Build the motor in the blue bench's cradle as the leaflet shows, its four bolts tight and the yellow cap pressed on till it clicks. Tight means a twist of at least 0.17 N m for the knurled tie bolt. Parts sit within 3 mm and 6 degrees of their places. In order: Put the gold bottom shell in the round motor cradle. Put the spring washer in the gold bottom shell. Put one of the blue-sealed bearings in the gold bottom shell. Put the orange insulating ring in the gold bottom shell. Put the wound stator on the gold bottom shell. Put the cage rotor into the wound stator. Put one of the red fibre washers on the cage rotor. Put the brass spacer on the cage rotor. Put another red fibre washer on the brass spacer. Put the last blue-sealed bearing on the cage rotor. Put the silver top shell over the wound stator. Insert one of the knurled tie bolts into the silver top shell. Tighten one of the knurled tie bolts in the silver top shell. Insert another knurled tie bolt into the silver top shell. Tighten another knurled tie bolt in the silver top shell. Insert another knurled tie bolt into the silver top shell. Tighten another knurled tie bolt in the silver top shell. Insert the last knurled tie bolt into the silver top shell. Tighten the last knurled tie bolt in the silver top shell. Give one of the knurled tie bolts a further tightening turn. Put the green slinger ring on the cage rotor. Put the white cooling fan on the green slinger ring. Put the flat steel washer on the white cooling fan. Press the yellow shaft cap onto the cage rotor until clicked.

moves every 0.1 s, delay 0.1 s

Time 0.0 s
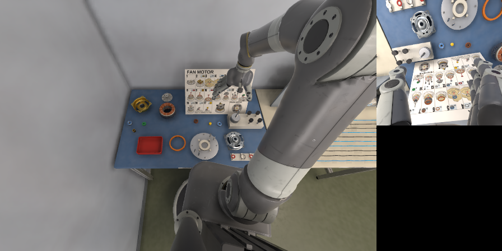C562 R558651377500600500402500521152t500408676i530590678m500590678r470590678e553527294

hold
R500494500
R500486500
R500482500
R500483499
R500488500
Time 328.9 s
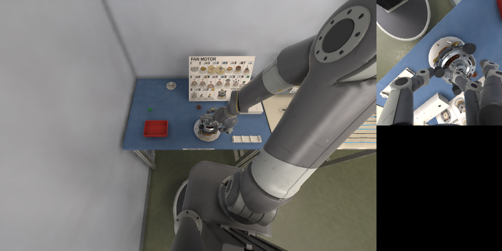C562 R544684347488599512434483573020t500477675i530601673m500521678r470600674e559528295

R498500500501534500500
R498500501501531499500
R499500501500530499500
R499500501500529500500
R499500501501529500500e480500500
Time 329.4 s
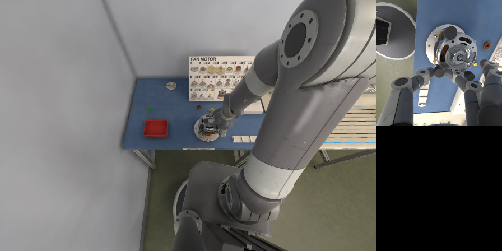C562 R544684347498599516490484598020t500477675i530601673m500521678r470600674e546527293

R499500501501530499500e480501500
R499501502500530499500
R500501503496531502500
R501501504488534507500
R502501505483536511500
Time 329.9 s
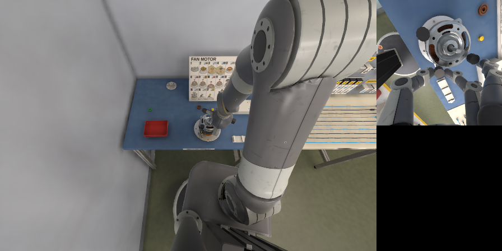C562 R544684347504599510548489587020t500477675i530601673m500520678r470600674e536527295

R503501504486542512500
R502501502492549510500
R502500500497554506500
R501500499499556503500
R500500498500557501500
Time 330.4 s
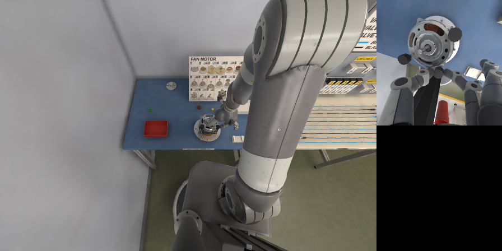C562 R544685348487599498598514514020t500476676i530601673m500519677r470600674e539531302

R500500498501557500500
R500500499500555500500
R499500499500553500500
R499500499500551500500
R499500499500548500500
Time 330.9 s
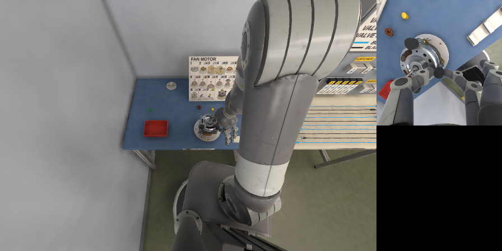C562 R544685347490599510568514428020t500476676i530601673m500520677r470600674e533529297

R499501500500541500500
R499500500500524499500
hold
hold
Ri500499501m500495499
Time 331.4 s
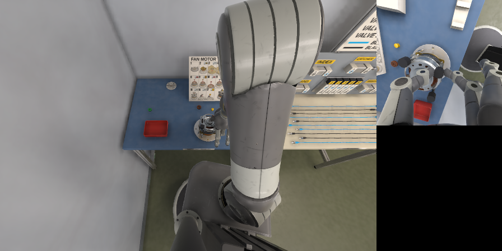C562 R544685347498599513516514402020t500476676i530601673m500520677r470600674e524530294

Rt500503499i500499500m500498499
R501500500501496500500t500499500i500500499m500501500
R501500500500479500500t500498500i500501500m500502500
R502500500500462500500t500497500i500501500m500502500
R502500501500453501500m500502500
R501500501500449501500
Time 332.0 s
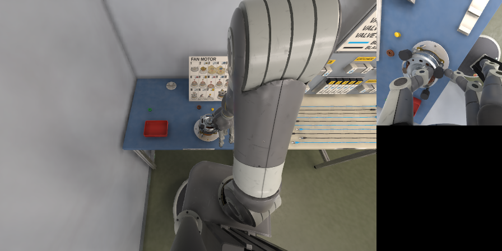C562 R544685347494599512545514412025t500474676i530602673m500522677r470600674e529529295

R501500501500447500500t500499500i500504498r500504498
R501500502500445500500i500514492m500501501r500514492
R500499502500443501500i500516490m500502501r500516490
R500500502499442501500i500514490r500515490
R500500502500444498500i500509493r500511491
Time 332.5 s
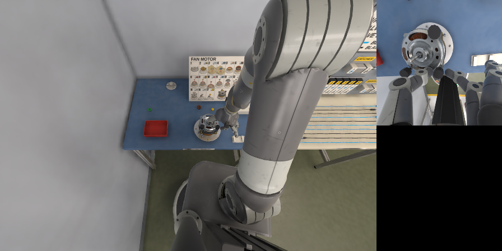C562 R544685347486599501599514494028t500473676i530613667m500524678r470612667e539530300

R499500501502445495500i500507494r500508493
R498499499507448491500
R497499498514455488500i500502498
R497499497518461487500i500503497
R498499497513466492500
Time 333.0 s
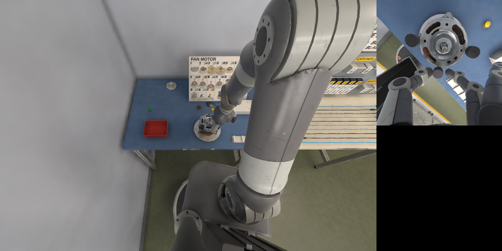C562 R544685348500600503558497581029t500472676i530622660m500525678r470624658e538529298

R499499499505469497500i500504496
R502500501501470499500r500501499e516498498
R502500500500470500500e517499499
R500500499500470501500i500505496e519500500
R500500500500470501500
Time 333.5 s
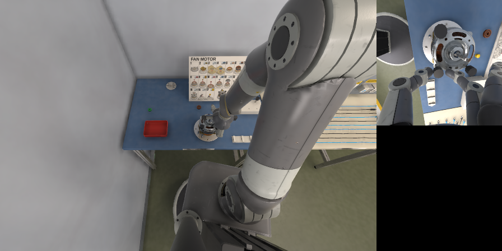C562 R543684347501599517505483598029t500472676i530622660m500525678r470624657e542527293

R501500501500470500500i500503497
R501500500500469500500
R501500500500466501500i500499500
R501500500500464501500
R501500501500461501500
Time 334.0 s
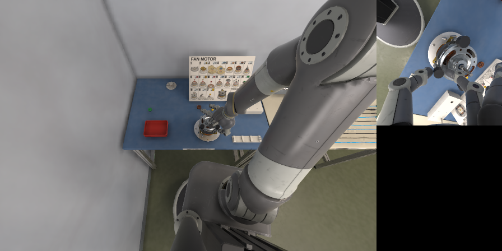C562 R544684347491599514443483580029t500472676i530625657m500525678r470625657e555527294

R500500501500455500500i500501500
R500500501500449500500i500500501
R501500501500446500500i500500501
R501500501500446499500
R499501500502453492500
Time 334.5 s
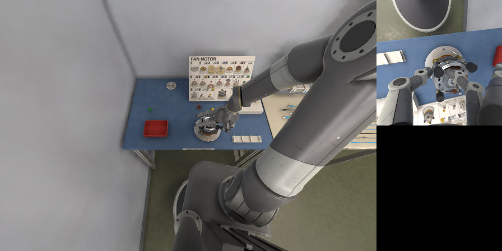C562 R543684347483599501402483505029t500472676i530625657m500525678r470625657e569531297

R497501499505461485500i500501499
R495500498509461483500
R497500497511454486500
R500500498509450491500
R501499498505452496500
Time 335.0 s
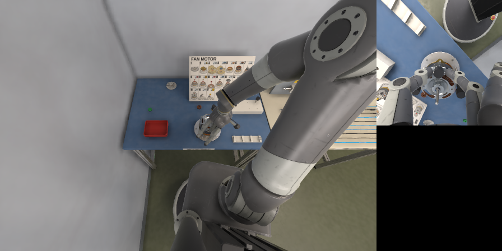C562 R543684347505600507432508427029t500472676i530623658m500525678r470625657e559529298

R501499499502456499500
R501500500501472500500
hold
R499500500500499500500
hold
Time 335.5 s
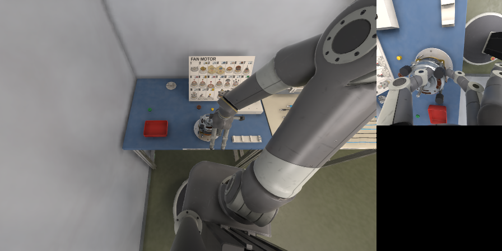C562 R543684347501599514489514402029t500472676i530623658m500525678r470625657e562529295

hold
R501500499500501500500t500504500m500497500
Rt500503499i500501499m500497499r500499501
R500500500500501500500t500506498i500498502m500492498r500495504
R500500500500502500500t500501500i500501499m500499500r500500501
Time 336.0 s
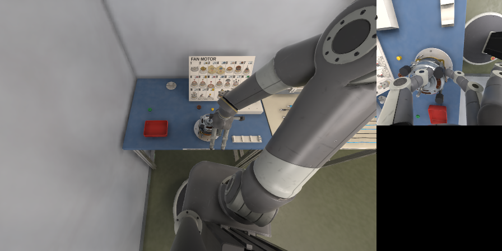C562 R543684347502599514488514402025t500474676i530623658m500523678r470625657e562529295

Rt500504499i500500499m500496499r500498502
R500500500500501500500t500505499i500497503m500494499r500494505
R500500500i500494505m500494498
R500500500500504500500i500494505m500494498r500492506
R499500500500520500500i500494504r500492506
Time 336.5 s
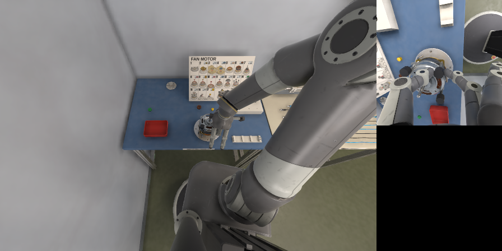C562 R543684347502599514486514402021t500476676i530618663m500521677r470618662e561529295

R498500500500537500500i500495503r500492505
R499500501497546502500t500505499r500492505
R500499502494549505500i500502499r500492505
R502499502491542509500r500492504
R502500501491531513500
